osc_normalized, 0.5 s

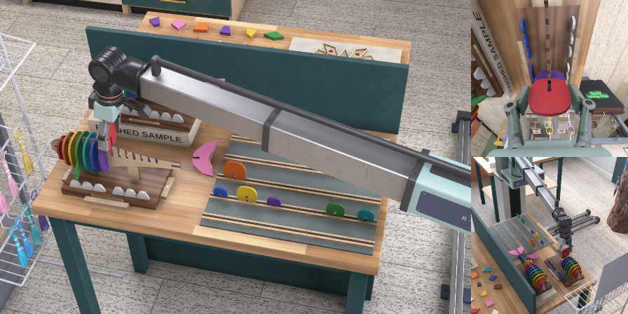R 1093 -235 161, 16 0 -99, 0 100 0, 68. Base. Camera 412 955 1384, 20 -68 -70, -97 -25 -4

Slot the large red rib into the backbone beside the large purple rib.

[-0.001, -0.003, -0.158, 0.000, 0.000, 0.000, -0.22, 0.000, 0.000, 0.000]
